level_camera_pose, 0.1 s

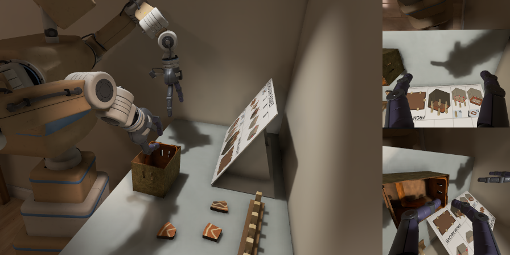R -80 349 674, 30 66 69, 19 -75 64, 21, tips 0 -19 146, 0 18 146. L -39 332 917, 15 99 0, 22 -3 97, 126, tips 0 78 144, 0 -78 144. Base. Camera 495, 2 41 91, 100 -6 0
R480587418530566569519425564021t500500500i500500500 L490583479515599500522497597126t500500500i500500500 B500500500

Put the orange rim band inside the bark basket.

R480588419530566569519425564021 L490583479515599500522497597120t500488502i500511502
